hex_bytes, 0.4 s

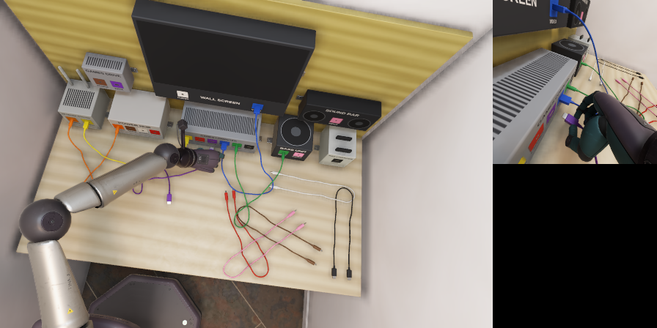R -11 1105 400, 7 93 36, 99 -2 -12, 5, tips 19 33 107, 18 59 108, 6 46 62, -10 43 55, -22 42 51. Base. Camera 1158, 10 94 32, 99 -11 0

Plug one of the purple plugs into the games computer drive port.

8267F680F83C74C796FFF800800800800800800800800800800800800800800800800800800
